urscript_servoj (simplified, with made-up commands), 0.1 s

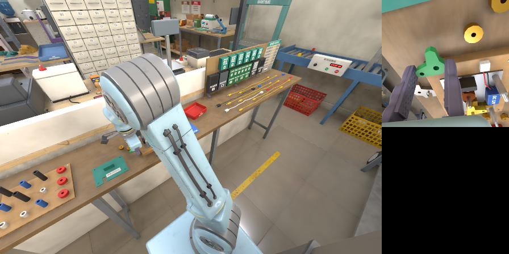R joints -29 21 -20 112 -7 57 78, 490 98 47, 0 -1 -100, 100 1 0, 35. Torso joints 367. Base. Camera 7 136 541, 60 -44 -67, -59 -81 0
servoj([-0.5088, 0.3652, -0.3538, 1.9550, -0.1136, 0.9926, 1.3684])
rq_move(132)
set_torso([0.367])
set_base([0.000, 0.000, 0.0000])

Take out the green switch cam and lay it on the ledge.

servoj([-0.5237, 0.3995, -0.3390, 1.9931, -0.0663, 0.9090, 1.4015])
rq_move(250)
set_base([0.000, 0.000, 0.0005])
